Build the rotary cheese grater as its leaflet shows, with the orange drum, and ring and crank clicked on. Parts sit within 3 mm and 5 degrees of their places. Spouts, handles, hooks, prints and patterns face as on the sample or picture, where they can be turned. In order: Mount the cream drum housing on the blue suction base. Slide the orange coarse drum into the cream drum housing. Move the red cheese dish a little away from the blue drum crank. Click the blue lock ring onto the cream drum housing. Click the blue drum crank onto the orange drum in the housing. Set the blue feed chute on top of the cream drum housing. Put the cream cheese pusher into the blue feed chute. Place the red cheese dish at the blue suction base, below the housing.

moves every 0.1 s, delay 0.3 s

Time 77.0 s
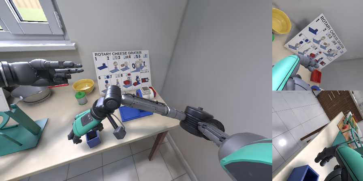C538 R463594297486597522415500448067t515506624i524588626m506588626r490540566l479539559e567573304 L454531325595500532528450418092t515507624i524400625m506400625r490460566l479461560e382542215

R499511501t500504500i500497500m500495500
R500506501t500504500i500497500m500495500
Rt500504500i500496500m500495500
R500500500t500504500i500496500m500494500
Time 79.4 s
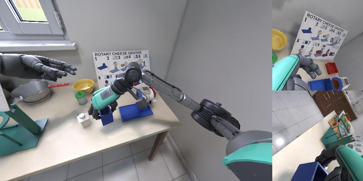C538 R478576314484596521413497450041t515516624i524572625m506572625r490541559l479540553e579564306 L448536323593537504516470406048t515485624i523422625m506422625r490460565l479461559e383543222

R535476528500503499500 L496518497506509516500m500499500
R536477528500503499500i499481495r500501499 L497520497506508516500
R536477528501503499500e517484496 L498521497506508517500
R536480528501504499500 L499523497506508517500
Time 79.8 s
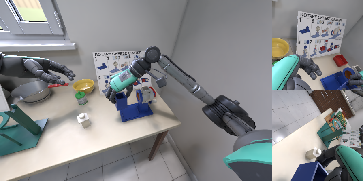C538 R492565326485597521412497453041t515516624i523572625m506572625r490542557l478541551e588558305 L445542321582557494507480402045t515483625i524423626m506423626r490460566l479461560e384542224

R535484526501505499500 L501524497506507517500
R531490522500505499500 L502527497505506517500
R525493519501504499500 L502528498505506518500
R519498514501504499500 L503529498505505518500
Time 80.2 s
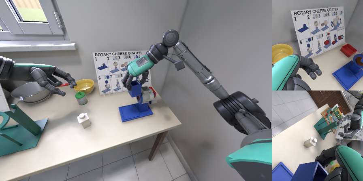C538 R508557338487597522410498457041t515516624i524572625m506572625r490542556l478542551e595553303 L443552320565576492499490401046t515484624i524422625m506422625r490460566l479461560e384542224

R514500510501504499500 L504529498505504518500
R508502506 L505529498505503518500
R504502503500501499500 L506528498504503518500
R501502501500501499500 L505526499503502517500
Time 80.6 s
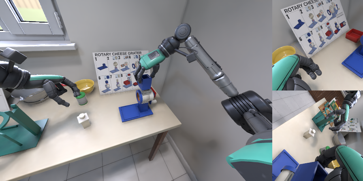C538 R519554346489596524407499463041t515516624i524572625m506572625r490542556l478542551e599550301 L443565319543590493492496400046t515484624i524422625m506422625r490460566l479461560e384543225

L504523499503502516500
L503518499502501513500
R500499499 L503514499501500511500
L502509500501500507500
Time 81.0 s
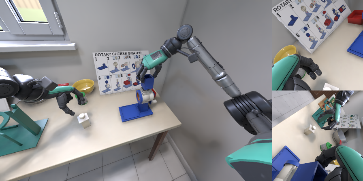C538 R521555348491597524406500466041t515516624i524572625m506572625r490542556l478542551e600550301 L444577319518598497489499401046t515484624i524422625m506422625r490460566l479461560e385545227

L501505500501500504500
L500502499500500502500
hold
hold
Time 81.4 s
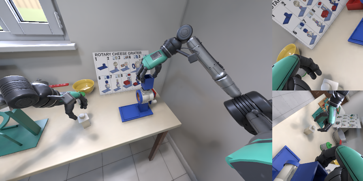C538 R521555348491597525406500466041t515516624i524572625m506572625r490542556l478542551e600550301 L445583319502600500488500401046t515484624i524422625m506422625r490460566l479461560e386546230

hold
R500500499
R500502499501500501500
R500504499503501502500
R500505499504501502500
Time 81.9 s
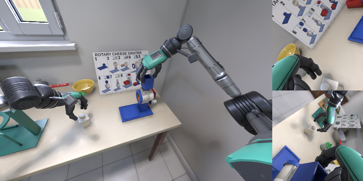C538 R521555348491597525406500466041t515516624i524572625m506572625r490542556l478542551e600550301 L445584319500600499488500401046t515484624i524422625m506422625r490460566l479461560e386546230

R499506499503501502500
R499508499503500501500
R500509499502500501500
R500508499
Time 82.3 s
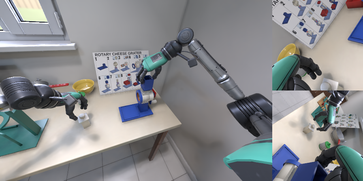C538 R521556348489595529406499467041t515516624i524572625m506572625r490542556l478542551e602551299 L445584319500600500488500401046t515484624i524422625m506422625r490460566l479461560e386546230

R500509500
R500510500
R500511500
R500510500 L500500501
